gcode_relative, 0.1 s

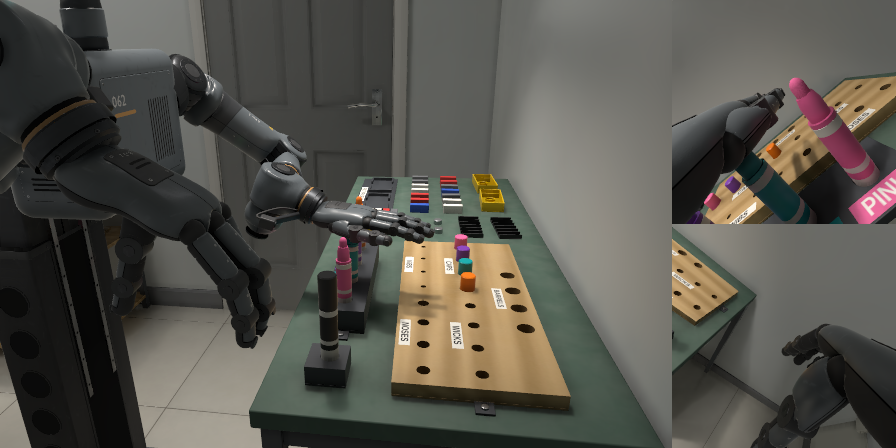R 406 -450 213, 0 0 -100, 100 0 0, 96, tips 17 -13 122, 29 106 123, 6 107 125, -18 107 121. L 515 -14 51, 46 -8 -88, -87 14 -47, 28, tips 58 -103 74, 33 -142 97, 6 -153 102, -22 -144 97. Base. Camera 589 -787 412, -17 92 -34, 99 17 -3

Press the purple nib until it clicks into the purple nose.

T2 G91 G1 X-0.1 Y3.2 Z11.7 A0.0 B0.0 C0.0 S28.4
